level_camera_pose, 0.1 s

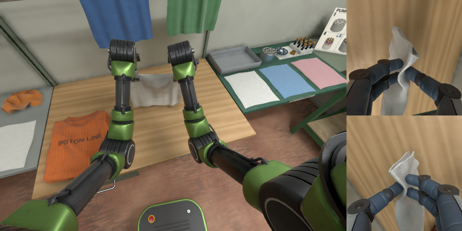R 21 510 586, -2 97 23, -4 23 -97, 2, tips 0 -9 144, 12 10 146, -12 9 145. L -182 501 577, -2 98 21, -20 -21 96, 2, tips 0 9 143, 12 -10 145, -12 -10 145. Base. Head -10 55. Camera 1563, 0 82 57, 100 0 0
R505628396498597523496523403002t500500500i500500500m500500500 L454625394498598521480479596002t500500500i500500500m500500500 B500500500 E500500

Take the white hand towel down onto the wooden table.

R506635390498596527496527404000t500512495i500490496m500491496 L455633389498597526480475595001t500490495i500510496m500508497
